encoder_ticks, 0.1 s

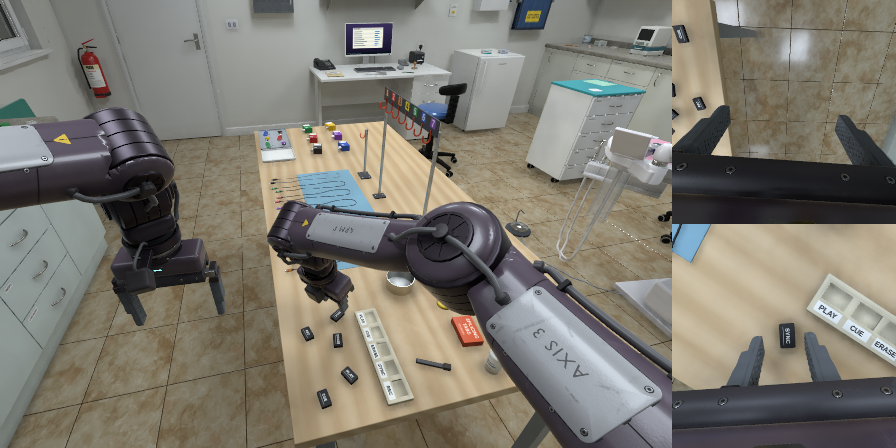R joints 94 -4 -128 43 -68 11 11, 664 -110 57, 22 -25 -94, -76 -65 0, 42. L joints 125 25 -124 88 -73 31 148, 539 159 225, 0 0 -100, 0 100 0, 110. Torso joints 710. Camera 144 -15 638, 81 -15 -57, -18 -98 0
3118,2003,586,2539,1274,2174,2177,42,3468,2335,633,3053,1216,2406,3736,110,710

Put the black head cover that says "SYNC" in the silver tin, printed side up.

3083,1988,573,2493,1287,2181,2166,41,3468,2334,633,3053,1216,2406,3736,110,710
